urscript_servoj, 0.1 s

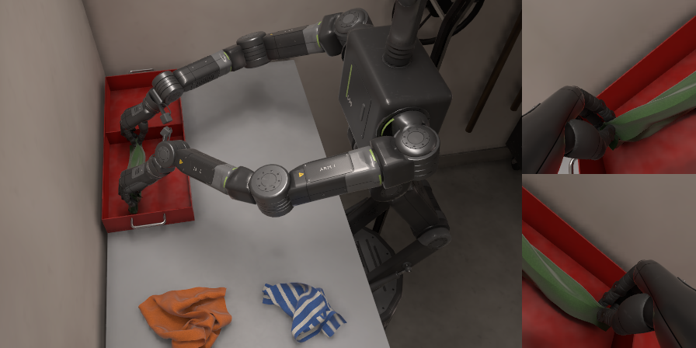R joints 60 30 -58 66 39 -53 31, 674 -223 73, 12 1 -99, 99 6 12, 0, tips 15 38 125, 21 52 126, 1 51 125, -13 47 122, -28 49 109. L joints 76 1 -89 47 42 -50 58, 680 -20 74, 13 -2 -99, -99 8 -13, 0, tips 16 -53 119, 24 -61 127, 3 -56 125, -13 -52 122, -28 -53 109. Torso joints 359. Base. Camera 488 869 1234, -12 -61 -79, -98 18 0
servoj([1.0458, 0.5239, -1.0071, 1.1548, 0.6848, -0.9253, 0.5380]) # right
rq_move(255) # right
set_thumb([0.015, 0.038, 0.125]) # right
set_index([0.021, 0.052, 0.126]) # right
set_middle([0.001, 0.051, 0.125]) # right
set_ring([-0.013, 0.047, 0.122]) # right
set_little([-0.028, 0.049, 0.109]) # right
servoj([1.3270, 0.0210, -1.5591, 0.8146, 0.7387, -0.8773, 1.0142]) # left
rq_move(255) # left
set_thumb([0.016, -0.053, 0.119]) # left
set_index([0.024, -0.061, 0.127]) # left
set_middle([0.003, -0.056, 0.125]) # left
set_ring([-0.013, -0.052, 0.122]) # left
set_little([-0.028, -0.053, 0.109]) # left
set_torso([0.359])
set_base([0.000, 0.000, 0.0000])

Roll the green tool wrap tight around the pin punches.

servoj([1.0491, 0.5223, -1.0044, 1.1511, 0.6837, -0.9212, 0.5357]) # right
set_thumb([0.021, 0.082, 0.100]) # right
set_index([0.018, 0.025, 0.113]) # right
set_middle([0.005, 0.039, 0.119]) # right
servoj([1.3310, 0.0247, -1.5563, 0.8217, 0.7326, -0.8779, 1.0181]) # left
set_thumb([0.020, -0.075, 0.105]) # left
set_index([0.019, -0.035, 0.115]) # left
set_middle([0.005, -0.045, 0.119]) # left
set_ring([-0.013, -0.051, 0.122]) # left
set_base([0.000, 0.000, -0.0001])
